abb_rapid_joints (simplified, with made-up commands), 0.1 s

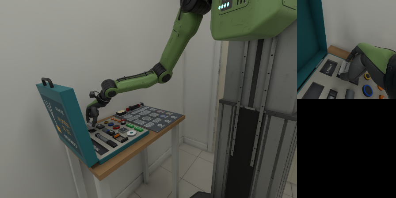R joints 1 34 83 -60 85, 485 -478 865, 28 7 -96, 31 -95 2, 26, tips 15 19 124, 15 74 125, 6 45 63, -10 43 56. Torso joints 831. Base. Camera 536 236 1159, -47 -84 -27, -86 51 -6
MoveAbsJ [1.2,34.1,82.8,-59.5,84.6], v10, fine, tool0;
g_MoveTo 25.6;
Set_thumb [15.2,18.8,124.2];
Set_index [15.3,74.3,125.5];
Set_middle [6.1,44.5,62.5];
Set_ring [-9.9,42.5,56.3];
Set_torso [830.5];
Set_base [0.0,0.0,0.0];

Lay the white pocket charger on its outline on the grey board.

MoveAbsJ [0.3,35.9,88.1,-64.0,85.7], v300, fine, tool0;
g_MoveTo 10.6;
Set_thumb [16.3,36.2,121.0];
Set_index [17.1,57.2,122.1];
Set_middle [6.1,44.6,62.4];
Set_ring [-9.9,42.5,56.2];
